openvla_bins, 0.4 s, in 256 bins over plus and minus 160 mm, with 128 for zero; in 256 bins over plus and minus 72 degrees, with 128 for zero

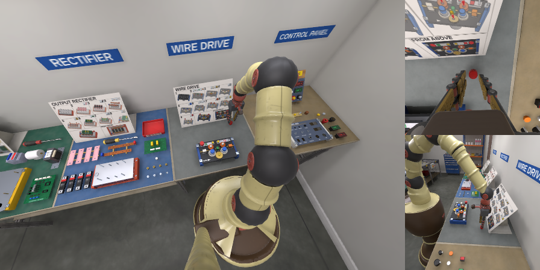R 218 -119 1008, -1 52 86, 98 -18 12, 34. Base. Camera 1730, 0 -51 -86

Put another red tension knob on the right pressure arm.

129 129 131 128 128 128 66 128 128 128
